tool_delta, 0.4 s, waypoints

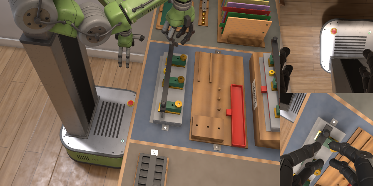R 131 724 727, 0 100 -1, 92 0 40, 13, tips 18 -16 146, 18 13 146, -18 13 146, -18 -13 146. L -74 1055 955, 0 100 0, -16 0 -99, 126, tips 18 74 147, 18 -74 147, -18 -74 147, -18 74 147. Base. Camera 1692, -1 83 56, 100 1 0

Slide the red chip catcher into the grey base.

R457510515498497427521t500491500i500513501m500512501r500487501 L500500500 B500500500
